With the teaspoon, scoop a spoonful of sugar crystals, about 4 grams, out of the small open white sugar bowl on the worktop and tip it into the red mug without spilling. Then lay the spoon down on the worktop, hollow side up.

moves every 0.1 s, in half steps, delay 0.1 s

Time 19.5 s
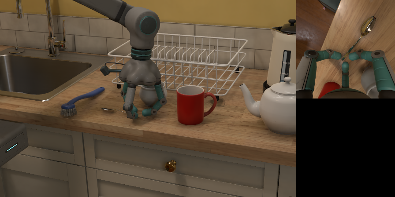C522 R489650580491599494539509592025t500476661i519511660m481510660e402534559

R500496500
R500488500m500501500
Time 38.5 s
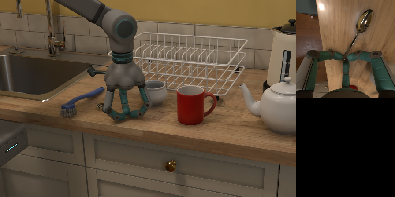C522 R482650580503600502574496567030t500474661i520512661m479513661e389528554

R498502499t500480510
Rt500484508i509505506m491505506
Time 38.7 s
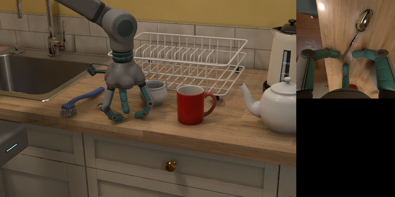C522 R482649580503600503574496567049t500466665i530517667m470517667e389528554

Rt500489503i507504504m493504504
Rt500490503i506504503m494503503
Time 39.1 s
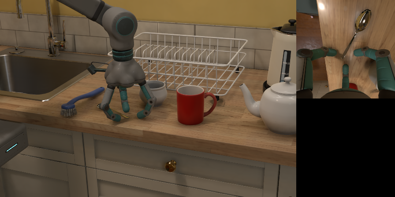C522 R482649580503600502574496567058t500459666i533519668m467519669e389528554

Rt500500499m494503504
R496514499t500502499m493504504
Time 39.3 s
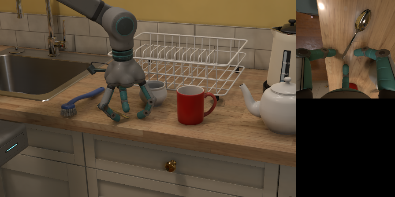C522 R482649580503600503574496567059t500458665i533519668m467519669e389528554

R496510499t500502503i507504504
R496498499t500501504i508504504m492504504
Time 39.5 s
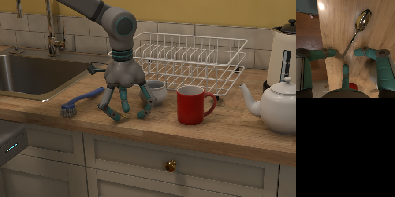C522 R482649580503600503574496567058t500460666i533520669m467519669e388527554

R496478499t500500504i508504504
R498452499t500500502
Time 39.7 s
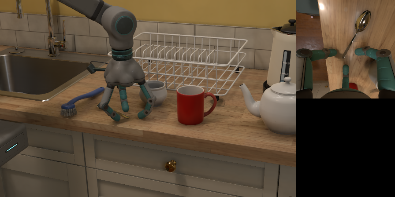C522 R481647580502600502574496567067t500460669i539523672m461522672e388527553

R502424501i498498499m502499499
R500414500i495497497m505497497
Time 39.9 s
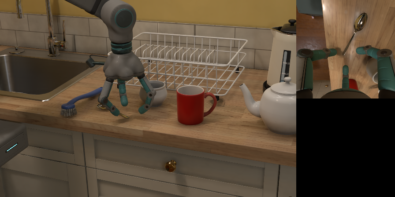C522 R481639580503600503574496567068t500460670i540523672m461523672e385525552

R500414500i495497497
R500428500
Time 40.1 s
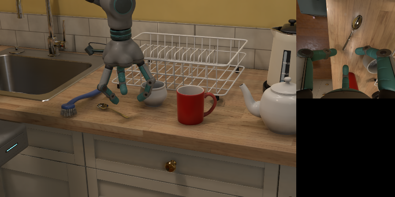C522 R481629580503600503574496567062t500460670i536521670m464521670e382524551

R500450500
R500472500i499500500
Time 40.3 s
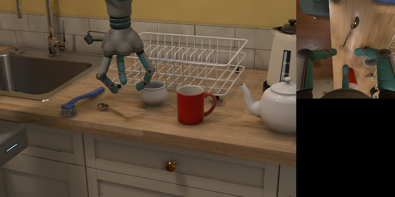C522 R481623580503600503574496567061t500460670i535520670m465520670e380523550

R500490500
hold
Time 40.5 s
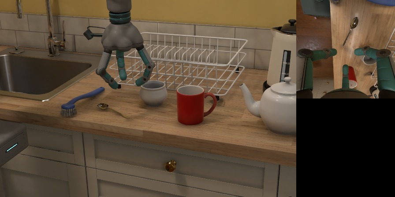C522 R481622580503600502574496567061t500460670i535520670m465520670e380523550

hold
hold
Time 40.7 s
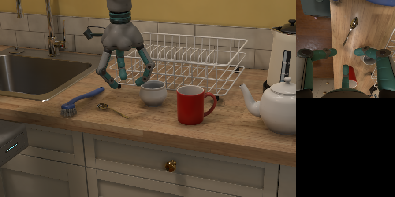C522 R481622580502600502574497567061t500460670i535520670m465520670e380523550

hold
hold
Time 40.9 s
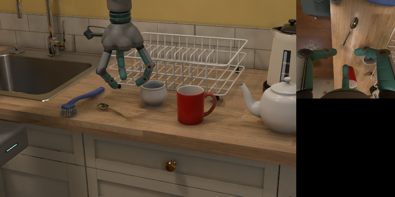C522 R481622580502600502574497567061t500460670i535520670m465520670e380523550

hold
hold
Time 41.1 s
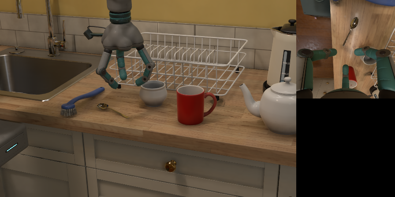C522 R481622580502600502574497567061t500460670i535520670m465520670e380523550

hold
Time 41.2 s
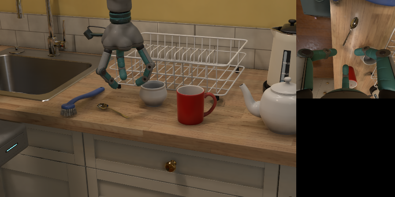C522 R481622580502600502574497567061t500460670i535520670m465520670e380523550

hold
R500498500
done
